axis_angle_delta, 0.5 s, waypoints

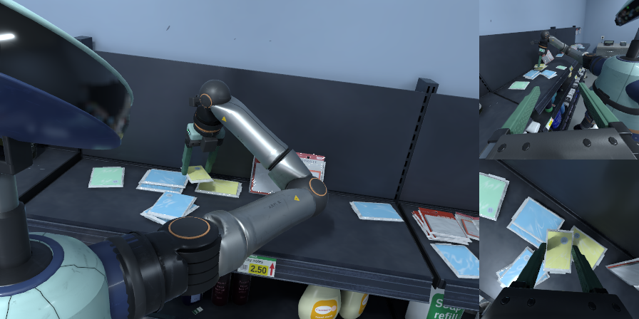R 381 -462 1165, 36 -9 -93, -24 -97 0, 52. L 385 98 1317, -31 -92 -24, -95 31 3, 80. Camera -359 43 1588, 69 -60 -40, -62 -78 10

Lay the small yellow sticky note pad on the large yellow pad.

right position: -1.4 -6.3 -3.0; rotation: -0.01 0.03 -1.00 9.0; gripper: 4.0
left position: 0.0 0.0 0.0
